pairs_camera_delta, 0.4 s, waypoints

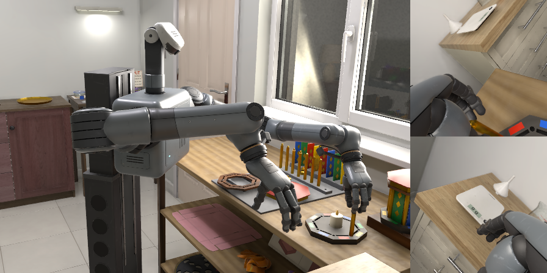R 165 182 995, -2 96 27, 66 21 -72, 96, tips 17 -13 122, 29 106 123, 6 107 125, -18 107 121. L 457 215 1298, 3 97 23, -12 -23 97, 29, tips 17 -25 123, 26 -71 124, 6 -70 124, -13 -41 63. Base. Camera 665, 2 -96 -27

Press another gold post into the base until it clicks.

R: position x=+0 y=+0 z=+0 | L: position x=+0 y=-38 z=-5 rotation rx=+0.0 ry=+0.5 rz=+0.2 grip=-1 thumb thumb_x=+0 thumb_y=+1 thumb_z=+0 index index_x=+0 index_y=+1 index_z=+0 middle middle_x=+0 middle_y=+1 middle_z=+0 ring ring_x=+0 ring_y=+1 ring_z=+4 | base forward=+0 left=+0 turn_left=+0.0
